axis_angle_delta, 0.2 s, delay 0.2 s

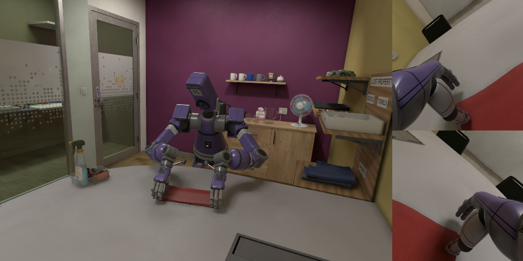R 665 -137 31, 11 -2 -99, 99 -10 11, 61, tips 15 8 125, 21 84 125, 4 85 125, -12 85 122. L 668 121 32, 12 -1 -99, -99 0 -12, 61, tips 15 -8 125, 21 -84 125, 4 -84 125, -13 -85 122. Base. Camera 1701 204 617, -96 -17 -22, -19 98 4

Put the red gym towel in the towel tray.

right position: 0.1 0.1 2.7; rotation: 0.09 -0.94 0.32 0.1; gripper: 6.1; thumb: 0.0 0.1 0.0; index: 0.0 0.0 0.0; middle: 0.0 0.0 0.0; ring: 0.0 -0.1 0.0
left position: 0.0 0.2 2.7; rotation: 0.22 -0.97 0.13 0.1; gripper: 6.0; thumb: -0.1 -0.1 0.0; index: 0.0 0.0 0.0; middle: 0.0 0.0 0.0; ring: 0.0 0.0 0.0
base: 0.0 0.0 0.0
